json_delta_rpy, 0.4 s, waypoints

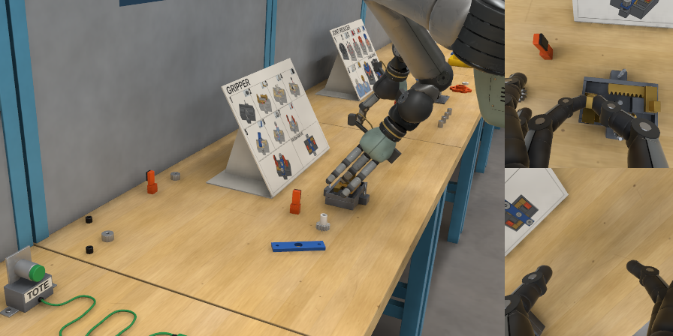R 502 -248 144, 35 -17 -92, -44 -90 0, 89, tips 0 -54 146, 23 103 129, 0 53 147, -23 102 129. L 420 36 77, 52 23 -82, 28 -96 -9, 1, tips 0 11 144, 23 -77 145, 0 -8 146, -23 -78 145. Base. Camera -223 1203 619, 58 -72 -37, -77 -64 4

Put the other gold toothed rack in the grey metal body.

{"right": {"position": {"x": -0.3, "y": -0.7, "z": 0.0}, "grip": 0.71, "thumb": {"thumb_x": 0.0, "thumb_y": 0.3, "thumb_z": -0.1}, "index": {"index_x": 0.0, "index_y": -0.7, "index_z": -0.1}, "middle": {"middle_x": 0.0, "middle_y": -0.6, "middle_z": -0.1}, "ring": {"ring_x": 0.0, "ring_y": 0.2, "ring_z": 0.1}}, "left": {"position": {"x": -1.1, "y": -0.4, "z": -10.0}, "rotation": {"roll": 0.4, "pitch": -0.5, "yaw": 0.4}, "grip": 0.00, "thumb": {"thumb_x": 0.0, "thumb_y": -21.1, "thumb_z": -11.5}, "index": {"index_x": 0.0, "index_y": 0.3, "index_z": 0.1}, "middle": {"middle_x": 0.0, "middle_y": 32.9, "middle_z": -22.0}, "ring": {"ring_x": 0.0, "ring_y": -0.5, "ring_z": -0.1}}}
